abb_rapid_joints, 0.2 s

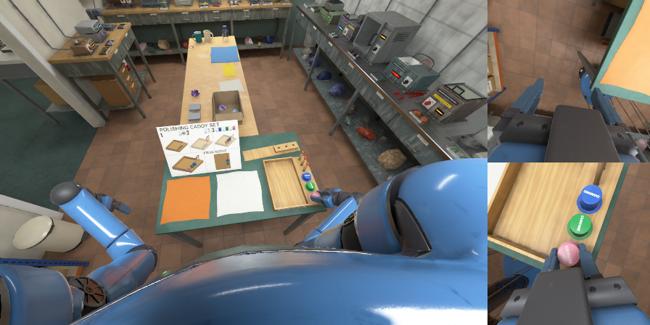R joints 65 -6 101 33 -94 -87, 328 -452 59, 49 24 -84, 43 -90 0, 40. L joints 40 15 100 0 -115 -40, 410 492 156, 0 0 -100, 0 -100 0, 94. Torso joints 836. Base. Head -12 57. Camera 99 -15 869, 53 -11 -84, -21 -98 0
T_ROB_R: MoveAbsJ [64.5,-5.7,100.7,33.3,-94.2,-87.3], vmax, fine, tool0;
T_ROB_R: g_MoveTo 39.6;
T_ROB_L: MoveAbsJ [40.0,14.6,100.4,0.0,-115.0,-40.0], vmax, fine, tool0;
T_ROB_L: g_MoveTo 94.0;
Set_torso [836.1];
Set_base [0.0,0.0,0.0];
Set_head [-12.0,57.1];

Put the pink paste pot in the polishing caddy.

T_ROB_R: MoveAbsJ [64.5,-5.8,99.1,33.2,-92.7,-88.2], vmax, fine, tool0;
T_ROB_R: g_MoveTo 1.1;
Set_base [0.1,0.0,0.0];
